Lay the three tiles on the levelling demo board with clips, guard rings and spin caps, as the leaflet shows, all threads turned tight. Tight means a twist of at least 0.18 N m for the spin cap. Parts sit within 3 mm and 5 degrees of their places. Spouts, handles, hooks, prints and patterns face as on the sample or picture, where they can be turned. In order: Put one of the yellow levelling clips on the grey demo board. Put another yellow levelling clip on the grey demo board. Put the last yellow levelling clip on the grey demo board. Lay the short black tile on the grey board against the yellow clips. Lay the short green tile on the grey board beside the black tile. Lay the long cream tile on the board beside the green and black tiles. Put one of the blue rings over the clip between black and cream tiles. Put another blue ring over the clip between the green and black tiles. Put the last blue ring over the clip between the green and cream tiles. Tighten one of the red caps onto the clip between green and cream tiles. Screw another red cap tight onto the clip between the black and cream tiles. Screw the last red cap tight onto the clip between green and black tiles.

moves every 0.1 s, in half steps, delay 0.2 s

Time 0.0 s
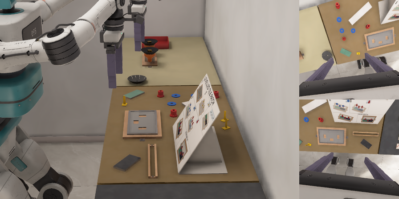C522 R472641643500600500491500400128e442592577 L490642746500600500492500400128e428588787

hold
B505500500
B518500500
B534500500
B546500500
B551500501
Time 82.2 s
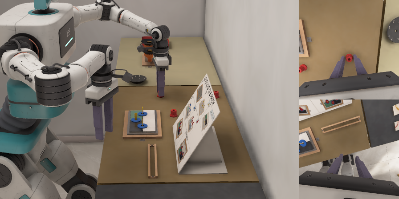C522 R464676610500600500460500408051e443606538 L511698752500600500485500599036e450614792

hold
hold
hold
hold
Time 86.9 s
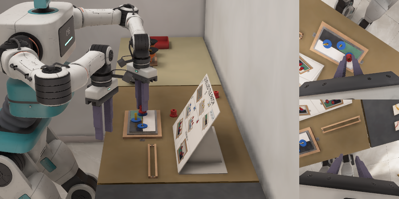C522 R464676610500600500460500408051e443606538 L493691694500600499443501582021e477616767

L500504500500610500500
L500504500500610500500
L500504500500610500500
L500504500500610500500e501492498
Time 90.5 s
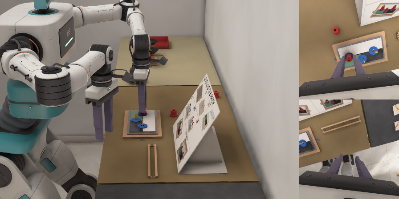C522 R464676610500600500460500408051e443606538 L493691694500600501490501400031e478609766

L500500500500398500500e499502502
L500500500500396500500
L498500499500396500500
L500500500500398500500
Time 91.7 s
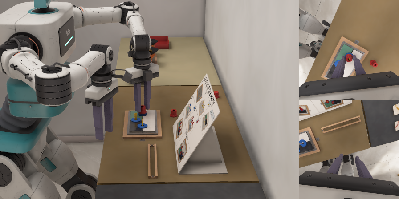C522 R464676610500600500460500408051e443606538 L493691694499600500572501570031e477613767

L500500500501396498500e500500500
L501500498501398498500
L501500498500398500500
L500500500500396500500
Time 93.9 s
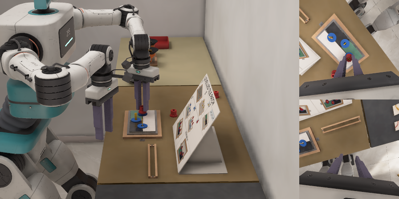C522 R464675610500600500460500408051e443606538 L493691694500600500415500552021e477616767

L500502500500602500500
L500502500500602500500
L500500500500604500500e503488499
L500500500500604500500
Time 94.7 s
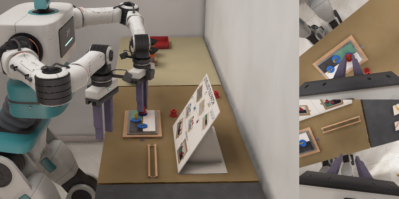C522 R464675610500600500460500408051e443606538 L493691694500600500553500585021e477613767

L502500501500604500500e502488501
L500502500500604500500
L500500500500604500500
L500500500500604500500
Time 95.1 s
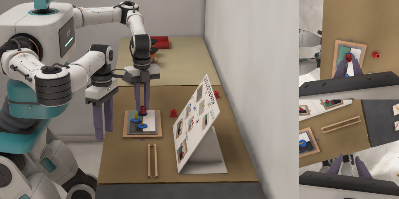C522 R464676610500600500460500408051e443607538 L493691694499600500597501523021e477612767

L500502500500602500500e501492498
L500502500500602500500
L500502500500604500500
L500500500500604500500
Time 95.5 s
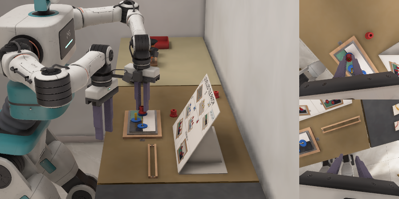C522 R464675610500600500460500408051e443606538 L493691694500600500585500448021e478611766

L500500500500604500500
L500502500500602500500
L500502500500602500500e503490497
L500500500500604500500
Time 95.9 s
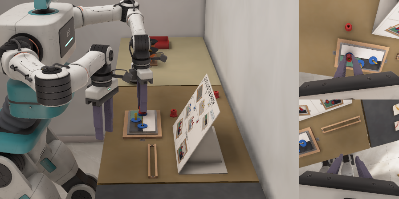C522 R464676610500600500460500408051e443606538 L493691694500600500524500403021e478610766

L500500500500604500500
L500502500500604500500
L500502500500600500500
L500500500500584500500
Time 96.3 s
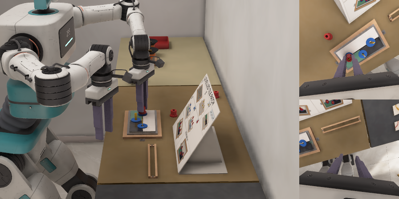C522 R464676610500600500460500408051e443606538 L493691694500600500448500414021e478609766

L500500500500562500510
L500500500500534500500
hold
hold
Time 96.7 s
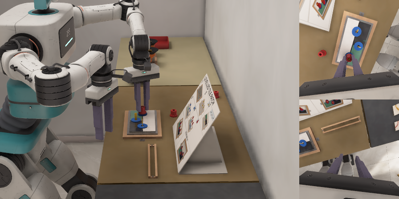C522 R464675610500600500460500408051e443606538 L493691694500600500408500461021e478609766

L500500500500496500500e501492496
L500500500500476500500
L501500498500452500500
L500502500500426500500
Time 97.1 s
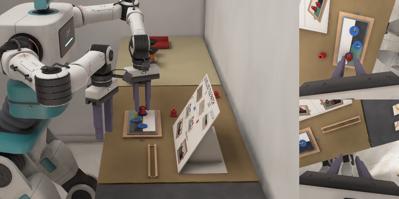C522 R464675610500600500460500408051e443606538 L493691694500600500406500465031e478608766

L500500500500406500500
L500500500500398500500
L502500501500396500500e503500499
L500500500500396500500
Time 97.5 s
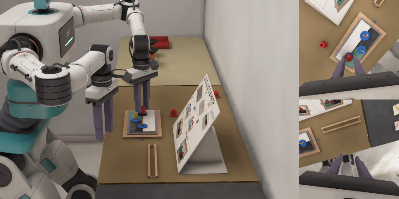C522 R464676610500600500460500408051e443606538 L493691694500600500436500423031e478609766

L500500500500398500500
L500500500500398500500
L500500500500396500500
L500500500500398500500
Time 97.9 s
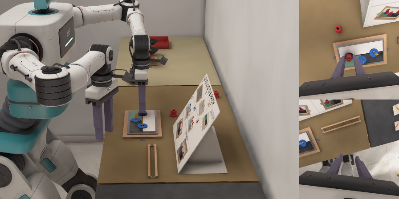C522 R464676610500600500460500408051e443606538 L493691694500600501509501400031e478610766

L500500500500398500500e499502502
L500500500500396500500
L500500500500396500500
L500500500500398500500
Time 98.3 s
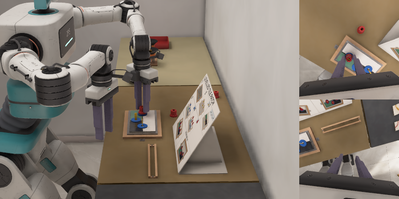C522 R464676610500600500460500408051e443606538 L493692694500600501576501436031e478611766

L500500500500398500500e499498504
L500500500501398498500
L500500500501396498500
L498500499498396499500
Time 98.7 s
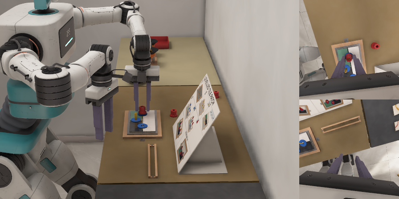C522 R464675610500600500460500408051e443606538 L493692694499600500600501508031e478612766

L500500500498398499500
L500500500500398500500
L500500500500396500500e500500500
L500500500500396500500
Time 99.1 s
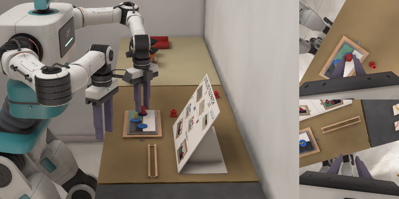C522 R464675610500600500460500408051e443606538 L493691694500600499565501576031e477614767

L500500500500398500500
L500500500500398500500
L500500500500398500500
L500500500500396500500
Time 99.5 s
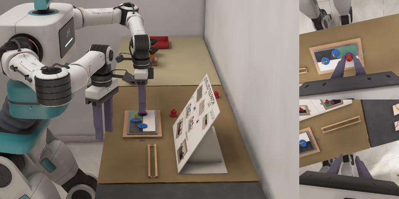C522 R464676610500600500460500408051e443606538 L493692694500600499493501600031e477615767

L500500500500400500500e500500500
L500500500500416500500
L500500500500438500500
L500500500500466500500
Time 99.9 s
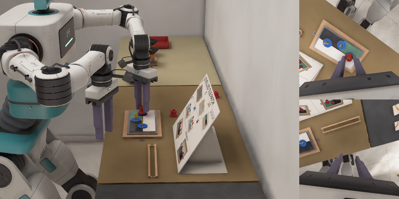C522 R464675610500600500460500408051e443606538 L493691694500600499425501567031e477616767

hold
hold
L500502500500500500484
hold
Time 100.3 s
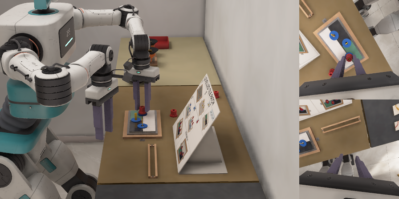C522 R464676610500600500460500408051e443606538 L493691694501600499409501542031e477616767

L500500500
hold
hold
hold
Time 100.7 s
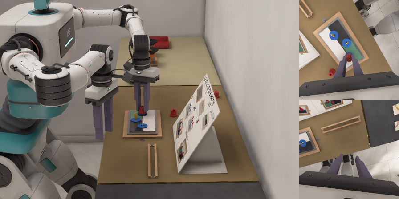C522 R464676610500600500460500408051e443606538 L493692694501600500409501542022e477617767

L500500500500524500490
L500500500500552500500
L500500500500576500500
L500500500500592500500
L500500500500600500500e502486501
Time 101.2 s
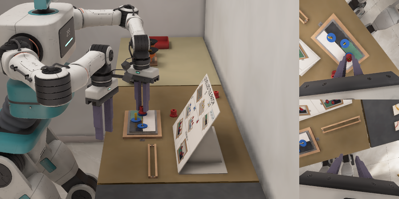C522 R464675610500600500460500408051e443606538 L493692694501600500415501553021e477616767

L500500500500604500500
L500500500500604500500
L500500500500602500500
L500500500500602500500
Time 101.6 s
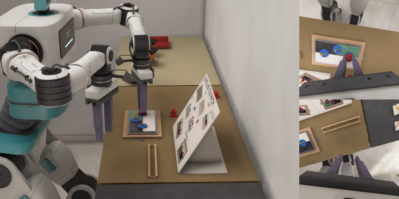C522 R464676610500600500460500408051e443607538 L493692694500600499479501598021e477614767

L500500500500604500500
L500500500500604500500e501492496
L500500500500602500500
L500500500500602500500
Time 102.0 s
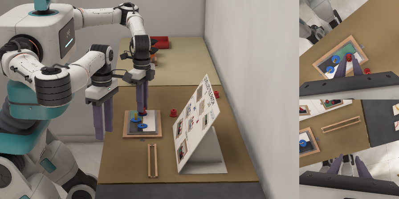C522 R464675610500600500460500408051e443606538 L493692694499600499554501584021e477614767

L500500500500604500500
L500500500500604500500
L500500500500604500500e503488497
L500500500500602500500
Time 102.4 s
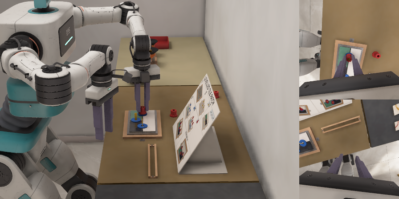C522 R464676610500600500460500409051e443605538 L493692694499600500597501523021e477613767

L500500500500602500500
L500500500500604500500
L500500500500604500500
L500500500500602500500e503488499
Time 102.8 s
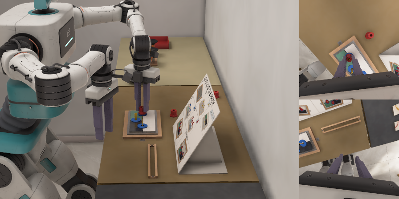C522 R464675610500600500460500408051e443606538 L493692694499600500585501448021e478611766

L500500500500602500500
L500500500500604500500
L500500500500604500500
L500500500500602500500
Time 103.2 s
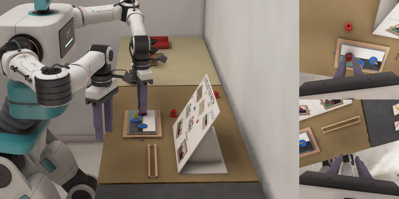C522 R464676610500600500460500408051e443606538 L493692694500600500524500403021e478610766

L500500500500602500500
L500500500500604500500e501490498
L500500500500600500500
L501500498500584500500
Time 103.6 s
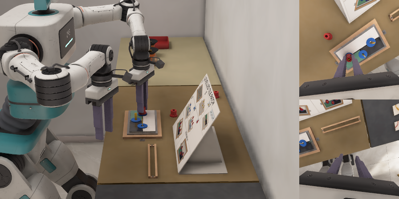C522 R464675610500600500460500408051e443606538 L493692694500600500449500414021e478609766

L500500500500562500510
L500500500500534500500
hold
hold
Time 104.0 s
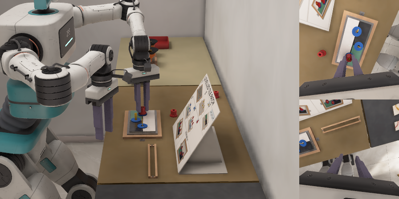C522 R464676610500600500460500408051e443606538 L493692694500600500408500461021e478608766

L500500500500496500500
L500500500500476500500
L500500500500452500500
L500500500500426500500
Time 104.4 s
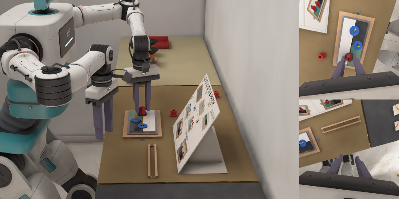C522 R464676610500600500460500408051e443606538 L493692694500600500406500465031e478608766

L500500500500406500500e500500500
L502500501500398500500
L500500500500398500500
L500500500500398500500
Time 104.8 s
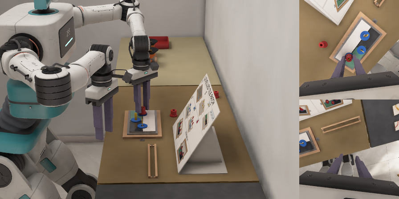C522 R464675610500600500460500408051e443606538 L493692694500600500437500423031e478609766

L500500500500396500500
L500500500500396500500e500502500
L500500500500398500500
L500500500500398500500
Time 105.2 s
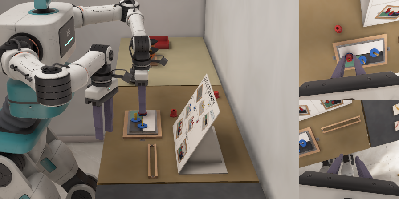C522 R464676610500600500460500408051e443606538 L493692694500600501509501400031e478610766

L500500500501396498500
L500500500501396498500e500504500
L500500500500398500500
L500500500498398499500
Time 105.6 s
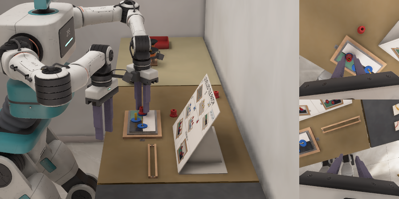C522 R464675610500600500460500408051e443606538 L493692694500600501577501436031e478611766

L500500500498396499500e497504503
L500500500500396500500
L500500500500398500500
L500502500500398500500e499504502
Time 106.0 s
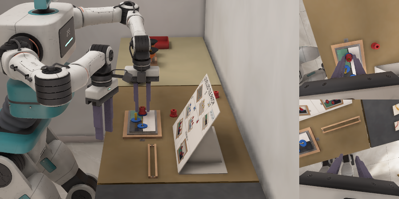C522 R464675610500600500460500408051e443606538 L493692694500600500600500499031e477612767

L500500500500398500500
L500498500500398500500
L500498500500396500500
L500500500500396500500
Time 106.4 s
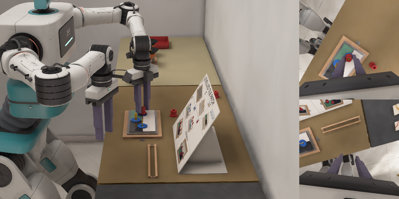C522 R464676610500600500460500408051e443606538 L493692694499600500572500569031e477614767

L500502500500398500500e499500502
L500500500500398500500
L500500500500396500500
L500500500500396500500
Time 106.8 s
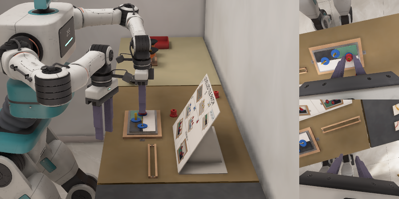C522 R464676610500600500460500408051e443606538 L493692694500600499493501600031e477615767

L500500500500400500500
L500500500500416500500
L500500500502438501500
L500500500502466501500
